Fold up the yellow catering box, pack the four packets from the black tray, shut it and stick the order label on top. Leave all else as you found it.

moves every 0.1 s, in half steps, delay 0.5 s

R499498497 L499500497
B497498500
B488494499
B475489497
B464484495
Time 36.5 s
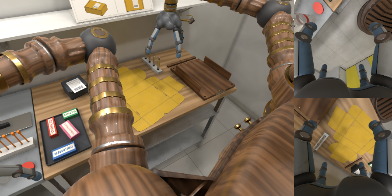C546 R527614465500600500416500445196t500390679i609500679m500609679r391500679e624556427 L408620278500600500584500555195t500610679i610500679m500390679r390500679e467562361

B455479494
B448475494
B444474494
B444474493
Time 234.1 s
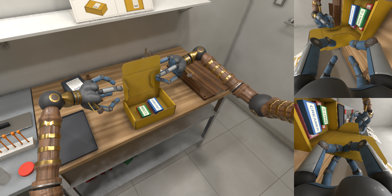C546 R516646437415527455450432554009t500487673i512498668m497515671r485501672e641644388 L464639400562542566532563429063t500541679i542500679m500458679r458500679e445644257

Rt499507496 L508446495489470507500
Rt499507496i487508490 L508454502490470506500
Rt498507496 L509460508491468504500
Rt498507496m505498499 L511464513492466502500
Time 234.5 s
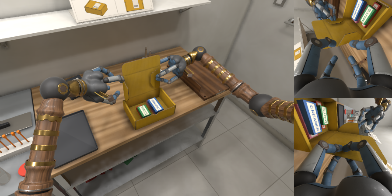C546 R516646437415527455450432554009t500487673i512498668m497515671r485501672e641644388 L466624397541555573543559431063t500541679i542500679m500458679r458500679e437635253

Rt498507496r511485492 L513466517492466502500
Rt498507496 L514468520493464503500e488454558
Rt498507496 L513470524495464501500e494454564
Rt498507496 L515472525496464500500e503456574
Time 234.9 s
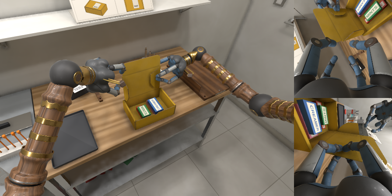C546 R516646437415527455450432554010t500487673i512498668m498516672r485501672e641644388 L466615397521563575556555438063t500541679i542500679m500458679r458500679e431625258

Rt498507496 L518472529496464500500e509456582
Rt498507496 L520474533496464500500e513454587
Rt498507496m506499499 L523474535496464500500
Rt498507496i488507490 L526474539496464500500
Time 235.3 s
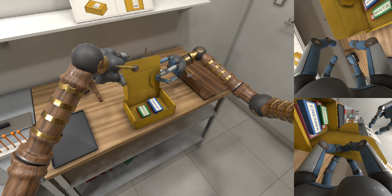C546 R516646437415527455450432554010t500487673i512498668m498516672r485500672e641644388 L468607403498567574572553454063t500541679i542500679m500458679r458500679e429616270

Rt498507495 L529476541497466498500
Rt498507495 L533480543497470498500
Rt498507495r512486492 L535484542498476499500e540462577
Rt498507496 L536486540500482500500
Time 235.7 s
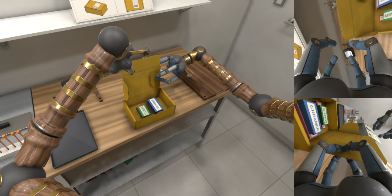C546 R516646437415527455450432554010t500487673i512498668m498516672r485500672e641645388 L472602410479570568582551474063t500541679i542500679m500458679r458500679e432606288

Rt498507496 L539492540500488500500
Rt498507496 L547498542
Rt498507496 L558504547e545486553
Rt498507496m505499500 L571510552502500501500e552484557
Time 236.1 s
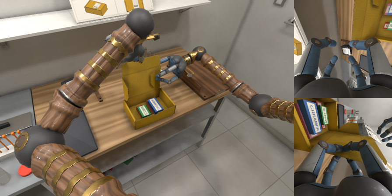C546 R516646437415527455450432554010t500487672i512498667m498516672r485500672e641645388 L477599419467572561587549489063t500541679i542500679m500458679r458500679e440597307

Rt498507496 L564512545e548494548
Rt498507496i488507491 L534506520e527498525
Rt497507496 L506498501e506498506
Rt497508496m505498499 Le500502500
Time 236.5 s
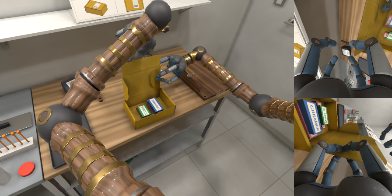C546 R516646437415527455450432554010t500486672i512498667m498516672r485500672e641644388 L488598429464572559587549494063t500541679i542500679m500458679r458500679e449593320

Rt497507496
Rt497507496 L500508500500504500500
Rt497507496r513486491 L498524511500510500500
Rt497507496 L497532510500510500500
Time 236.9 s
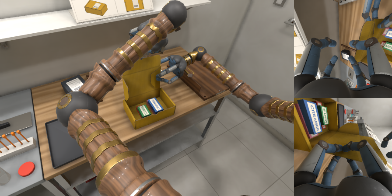C546 R516646437415527455450432554011t500486673i512498667m498516672r485500672e641645388 L496600436463572559587549494063t500541679i542500679m500458679r458500679e456591326

Rt497507496 L498526499500506500500
Rt497507495 L504518489
Rt497507495i489507491 L510510480
Rt497508495 L513512470t500502500r498502501e495508492
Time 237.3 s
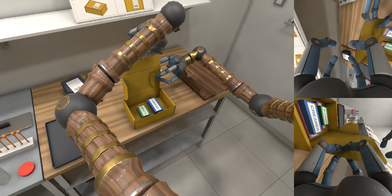C546 R516646437415527455450432554010t500486673i512498667m498516672r485500672e641645388 L496602437465572560587549491063t500541679i542500679m500458679r458500679e455593325

Rt497508496 L516516465r497504502
Rt497508496 L516522461t500505501r496505502
Rt497508495 L517532459t500506502r495506502
Rt497508495 L518544462t500507502r494507503
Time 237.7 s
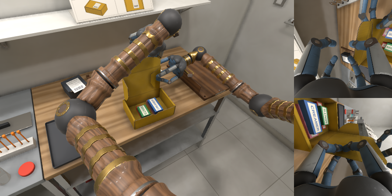C546 R516646437415527455450432554011t500486673i512497667m499516672r485500672e641645388 L497606435467572561586549489061t500539678i542500679m500458679r461497678e454597324

Rt497508495i489508492r514487490 L515550467t500507503r493507503
Rt497508495 L514552473t500505502r492506503e495534481
Rt497508495 L510552480t500500501r493505502e495530481
Rt497508495m504498499 L505542487t500499500
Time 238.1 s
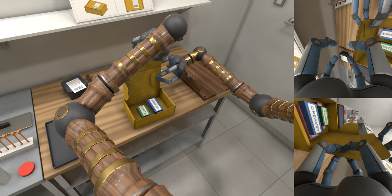C546 R516646437415527455450432554011t500486673i512497667m499516672r485500672e641645388 L501608428467572561586549489060t500538677i542500679m500458679r462497677e453600321

Rt497508495 L501524491t500499500r496502501
Rt497508496
Rt497508495 Lt500500499r497500500
Rt497508495m503499499
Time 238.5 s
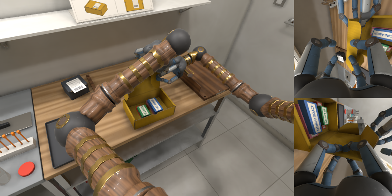C546 R516646437415527455450432554011t500486673i512497667m499516672r485500672e641644388 L504619423467572561586549488065t500544680i542500679m500458679r457502680e453606318

R500496496498502499500t498504498i494504496m502499500r508493495
R503496495497504498500t500501500i499500500m501500500r501499500 Lr497500501
R506496494497506498500t500499500i501500500m500501500r499500500 Lt500500501r497499501
R507496492495506497500t500498500i502500500m500502500r498499500 Lt500501501i499500500r498499501
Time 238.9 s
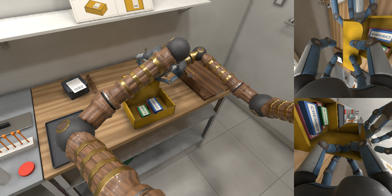C546 R516646437415527455450432554011t500486673i512497667m499516672r485500672e641644388 L504622422467572561586549489064t500542679i542500679m500458679r457502679e453608317

R508498491495506497500t500498499i503500500m500502500r498499499 Lt500498499i494500498m500505498r505499498
R507498492497504498500t500497500i503501500m501502500r499498499 Lt500497499m500506498r507499498
R513498498498504496500t500486502i516503505m501512502r490497501 Lt500498500i496500499m500504499r505499499
R524498507t500478504i530504509m502524504r478497503 Lt500501501m500501500
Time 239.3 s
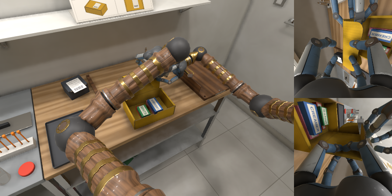C546 R517646437414527457451433556013t500485674i512497668m499517673r484501673e642646387 L504622422467572561586549489063t500542678i542500679m500458679r457502679e453608317

R536498514t500476504i542505510m501528505r468497504 Lt500505502i505500502m500495502r496500502
R543498518t500482503i541505507m501519504r475499504 Lt500506502
R552498522501498498500t500490502i533504503m500508502r489500502 Lt500507502i504500501r495500501
R562498525503496495500t500495501i510501501m500502501r500501501e524474519 Lt500507502
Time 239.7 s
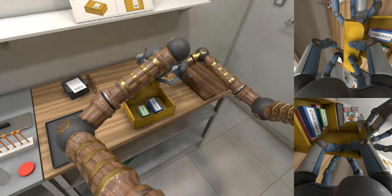C546 R519645436413528459452436560022t500480674i518496669m499522673r478502674e644647385 L504622422467572561586549489054t500537677i537500677m500463677r463500677e453608317

R560498524503494490500i490498500e525468524 Lt500507503r496500501
R550496514505494487500i482498500e520468526 Lr497500501
R539500498510494483500i484499499 Lt500507503
R534506478514494476500i490499499 Lr500501500
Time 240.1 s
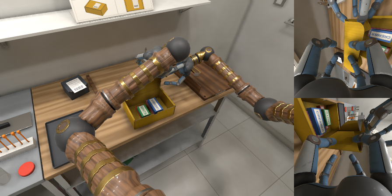C546 R530645441413529459451436559074t500454679i567502679m500547678r450499678e648647385 L504622422467572561586549489061t500539678i541500679m500459679r460500678e453608317

R533514464517494471500 Lr501500500
R533518457521496468500
R532524454521496468500i499500500
R530530453520496470500e531492495
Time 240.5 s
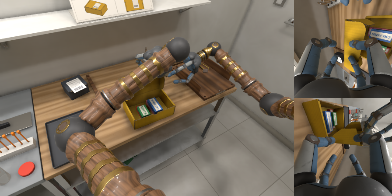C546 R540646444418538458443438555075t500453679i553500679m500547679r452500679e654641388 L504622422467572561586549489062t500541679i541500679m500459679r457500679e453608317

R524536456518496474500 Lt500506501
R512540468513496482500
R489544472506498490500
R453548465
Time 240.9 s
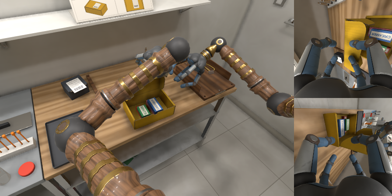C546 R548651436430561463429446544075t500453679i548500678m500547679r452500679e662641387 L504622422467572561586549489063t500542679i541500679m500459679r458500679e453608317

R442546465
R464542478e480514495
R490534494
R501528498
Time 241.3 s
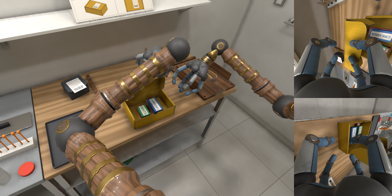C546 R550661429440574468421452538075t500453679i548500678m500547679r452500679e665642384 L504622422467572561586549489064t500543679i541500679m500459679r458500679e453608317

R499520497 Lt500503502
R499512495501500498500m498499500
Lt500503501
Rm496496500
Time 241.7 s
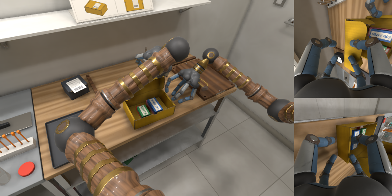C546 R543671425441574468421453538076t500453679i548500678m500548679r452500679e661646382 L504622422467572561586549489065t500543679i541500679m500459679r458500679e453608317

Ri500498501 Lt500503501
Rm495495500 L503506490t500503501
L509512473
Ri500497501m494494500 L514518462
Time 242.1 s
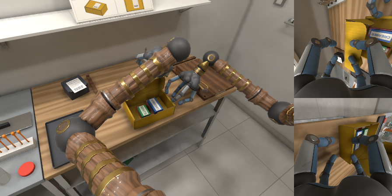C546 R543672425440573469421451538079t500453679i548501678m502551679r452500679e661648380 L504622422467572561586549488064t500543679i541500679m500459679r458500679e453608317

L514522457t500503501e495518485
Ri500497501m494494500 L513526459t500502501e495518485
R496510495m494493499 L514530462499502502500e498520485
Rm493493499 L514532464e501524487
L512534468t500502501e503524488
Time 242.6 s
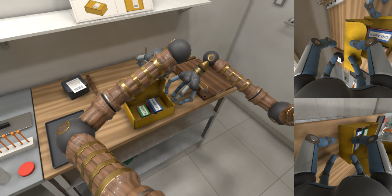C546 R543672425439573468421451538078t500453679i548501678m502550679r452500679e661648380 L506623419468572561587549488065t500543679i541500679m500458679r458500679e453611315

L513540470e503524488
Ri501497501m492492499 L512540472e504524486
L511542474t500501500e505526484
L510544476r499501500e503526483
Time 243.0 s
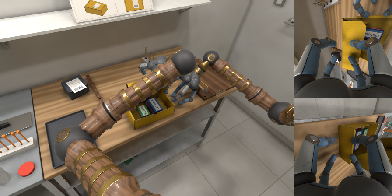C546 R543672425439573468421451538078t500453679i547501679m502550679r452500679e661648380 L510629410468572562586549488064t500543679i541500679m500458679r458500679e452616312

Ri501497501m492492498 L510546480e503526483
Rm492491498 L508548484r496503501e501524482
Ri502497501m491491498 L506548485t500499500r495503502e502526480
L505548484e502526478
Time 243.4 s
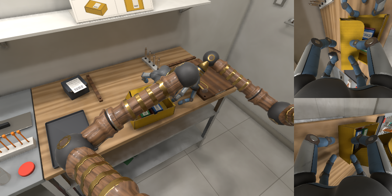C546 R543672425439573468421451538077t500453679i547500679m502549679r452500679e661648380 L513636404468572562586549488064t500543679i541500679m500458679r460499679e452621308

L505548484501500498500r495501503e502524478
Rm491490498 L503546488t500499500r496500502e501522479
L503542490e501520482
Ri503496502m490490498 L505534487r498498501
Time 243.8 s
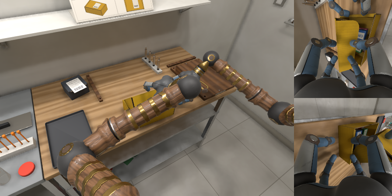C546 R543672425439573468422451538077t500453679i547500679m501549679r452500679e661648380 L515646400467572561586550488065t500543679i541500679m500458679r461500677e453626305

L507530481
Rm490490497 L508526479i500501500
L509530482r500497500
Rm490489497 L504538489i499502499m498502499e503512488
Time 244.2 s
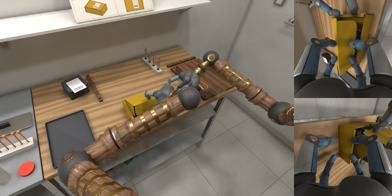C546 R543672425439573468422451537077t500453679i547500679m501549679r452500679e661648380 L516657397467572562586549488064t500542679i542500679m500458679r457502679e454631301

Rm490489497 L500544496i498502499r496501501e500510488
Ri504497501m489489497 L499540497r500501500e501512487
L500532496i499501500e502510489
Ri504497501 Le501504494
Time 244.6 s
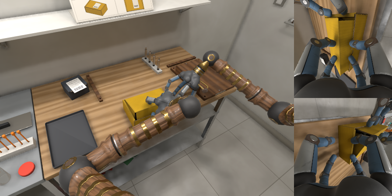C546 R543671425439573468421451537077t500453679i547500679m501549679r452500679e661648380 L518662394468572562586549488065t500541679i543499679m501457679r459499679e454635298

Ri505497501m489489497 Lm499502500
hold
Rm489488496 Li498501500
R499498497t500505500i497499501m496491499r505500500 L499488497t500494500i495500500m499505500r506501500
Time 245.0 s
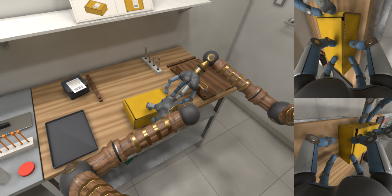C546 R543671425439573468421451537077t500453679i547500679m501549679r452500679e661648381 L519670393468572562586549488064t500541679i542500678m500458679r457499679e454637295

R503470499t500511500i490500501m498488500r510500500 L501458491t500489500i489500500m500510500r512501500
R504450500t500512500i488501500m502489500r512500500 L497436489t500497499i498500499m500502499r503500499e494480515
R507450500t500512500i486501499m503489501r512500500 L489438491t500495498i493500498m500507498r508500497e487474513
R505464499t500512500i486501499m502488500r512500500 L467452501t500496500i497500500m500503500r505500499e479476499
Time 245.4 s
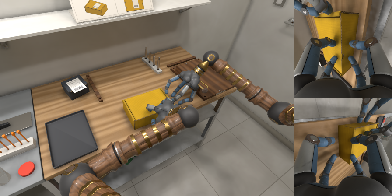C546 R543671425439573468422450537076t500453679i547500678m501548679r452500679e661648380 L519671393467571562586549488064t500541679i543500679m500458679r457499679e455637295

R503476499t500512500i487501500m501488500r512500500 L437464516t500496501r504500501e466474480
R502484501500498500500t500513500i488500500m501487500r512500500 L411472528502500501500t500497501i497500501m500503501r502500501e456472464
R502486501t500513500i488500500m500487500r513500500 L399480533t500499500i498500500m500502500r501500500e454472456
R502486501500498500500t500506500i489500500m500492500r512500500 L400486531t500494498i492500497m500508497r507500497e458476454
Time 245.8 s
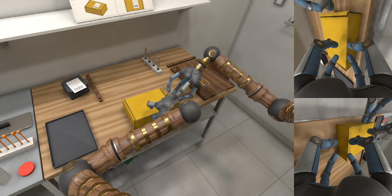C546 R544664425441574469420453538051t500465679i536499679m499535679r464500679e661644384 L518661392468572562586549488051t500535678i536500678m500464678r465500678e453634297

R503486502499496502500t500505499i494500499m500493499r506500499 L401492529500502500500t500499500i499500500m500501500r501500500e464478455
R502488504499496502500m500497499 L401496525497502498500t500501501i499500501m500500501e466478459
R501488505500496500500t500506498i495500497m500493497r505500497 L399496526495500497500t500503501e469476465
R500488504500494500500t500500499i499500499m500498499r501500499 L399498526493500496500e474474473
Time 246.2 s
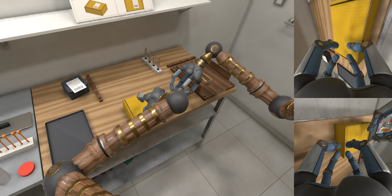C546 R544660426441574468420453537017t500483679i520500679m500519680r479500680e662642385 L497654398467571562586550488041t500530679i531500679m500469679r469500679e444628290

R500488504499494502500t500503498i494500497m500494497r506500497 L399498526490502494500e476472481
R499490506499494502500t500505497i491500495m500491495r509500495 L400498524490502494500e479470488
R499492506499494502500t500508496i488500493m500488493r512500493 L402496523491500495500e484472492
R500492507500494500500t500505498i491500496m500492496r509500496 L406496521493500496500e486472496
